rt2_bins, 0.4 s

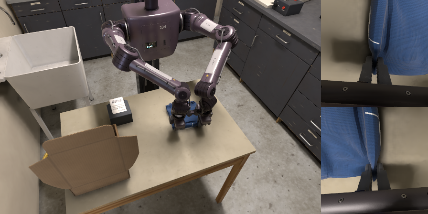R 513 -16 820, -17 2 -99, 98 -12 -17, 9. L 529 116 820, -17 2 -98, -98 12 17, 8. Base. Camera 1152 -325 1759, -64 22 -74, 32 95 0

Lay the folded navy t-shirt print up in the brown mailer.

0 126 128 129 128 128 128 238 126 128 128 128 128 128 237 128 128 128
